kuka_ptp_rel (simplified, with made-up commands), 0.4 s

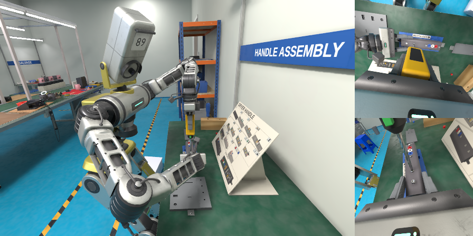R joints 61 37 -90 103 -59 37 -70, 338 50 44, -22 86 -47, 97 25 0, 43. L joints 121 30 -104 119 114 -79 92, 332 71 208, 1 0 -100, -14 99 0, 42. Torso joints 336. Base. Camera 466 -655 524, -25 90 -35, 97 25 -4

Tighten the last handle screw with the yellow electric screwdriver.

R: PTP_REL {A1 -0.04, A2 0.04, A3 -0.01, A4 0.05, A5 -0.03, A6 -0.05, A7 -0.04}
R: GRIP(35.1)
L: PTP_REL {A1 1.00, A2 0.33, A3 0.66, A4 -0.28, A5 1.28, A6 -0.57, A7 2.29}
L: GRIP(31.6)
